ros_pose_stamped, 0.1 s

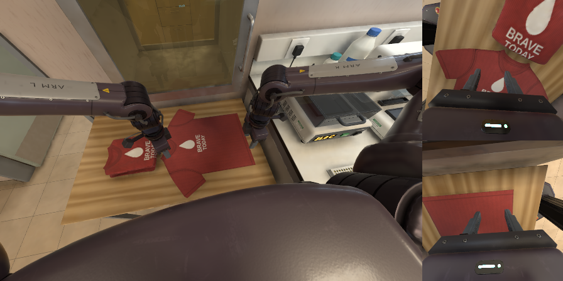R 384 -261 119, 0 0 -100, -100 8 0, 54. L 433 99 114, 0 1 -100, 96 29 0, 54. Base. Camera 121 -18 642, 50 -13 -86, -26 -97 0
right_pose: {position: {x: 0.3839, y: -0.2614, z: 0.1187}, orientation: {x: 0.679, y: -0.734, z: 0.000, w: 0.003}}
right_gripper: {position: 0.0541}
left_pose: {position: {x: 0.4331, y: 0.0994, z: 0.1142}, orientation: {x: -0.595, y: -0.804, z: -0.002, w: 0.002}}
left_gripper: {position: 0.0541}
base: {forward: 0.0000, left: 0.0000, turn_left: 0.000}

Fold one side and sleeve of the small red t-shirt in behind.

right_pose: {position: {x: 0.3824, y: -0.2619, z: 0.1012}, orientation: {x: 0.679, y: -0.734, z: 0.000, w: 0.002}}
right_gripper: {position: 0.0516}
left_pose: {position: {x: 0.4252, y: 0.1014, z: 0.0981}, orientation: {x: -0.649, y: -0.760, z: -0.001, w: -0.001}}
left_gripper: {position: 0.0516}
